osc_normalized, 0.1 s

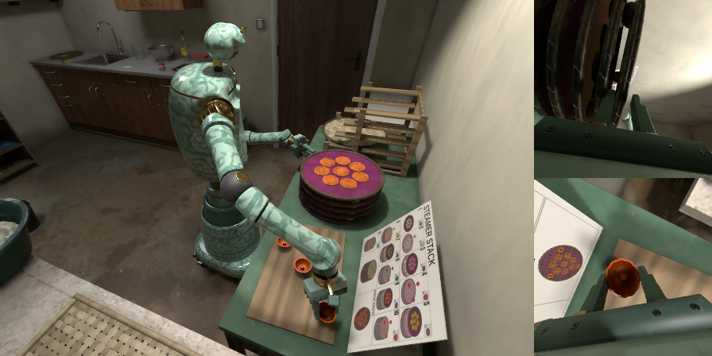R 363 -752 64, 5 -29 -95, -98 -21 1, 49. L 467 -51 145, 51 -86 0, -1 0 100, 27. Base. Camera 193 -1078 837, 4 78 -62, 100 -8 -4

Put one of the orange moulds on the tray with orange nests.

[0.099, 0.091, 0.062, 0.017, 0.019, 0.038, 0.29, -0.043, 0.083, 0.002, 0.000, 0.000, 0.000, 0.52, 0.000, 0.000, 0.000]
